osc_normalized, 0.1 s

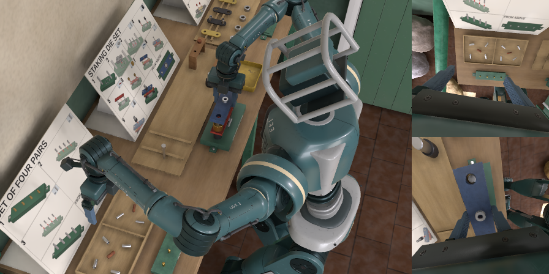R 357 -156 130, 0 -1 -100, -99 -16 0, 48. L 412 436 282, 0 0 -100, 0 -100 0, 110. Base. Camera -191 1102 1608, 28 -57 -77, -89 -46 2

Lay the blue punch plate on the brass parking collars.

[0.001, 0.000, -0.017, 0.000, 0.000, 0.000, 0.31, 0.000, 0.000, 0.000, 0.000, 0.000, 0.000, -1.00, 0.000, 0.000, 0.000]
